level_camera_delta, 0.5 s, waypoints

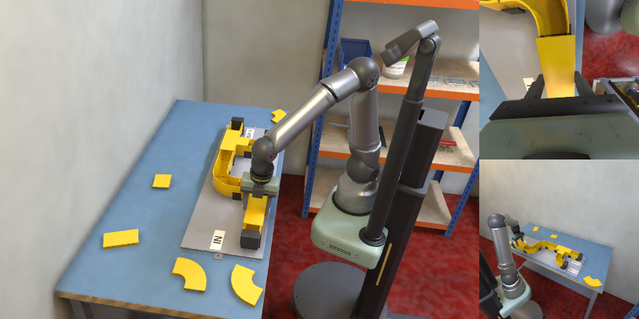R 79 884 992, -6 100 1, 99 6 -16, 59. Base. Camera 980, 2 58 82, 100 -3 0

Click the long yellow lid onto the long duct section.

R499511500501500500490 B500500500
